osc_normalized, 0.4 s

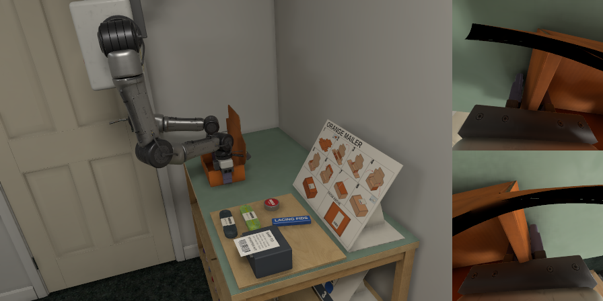R 342 -74 22, 0 -8 -100, -1 -100 8, 13. L 343 163 23, 1 4 -100, -2 -100 -4, 19. Base. Camera 107 -1311 727, 18 89 -41, 97 -24 -10

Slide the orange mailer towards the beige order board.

[-0.008, -0.103, 0.072, 0.140, -0.009, 0.000, 0.86, -0.010, -0.141, 0.054, -0.048, 0.011, 0.003, 0.82, 0.000, 0.000, 0.000]
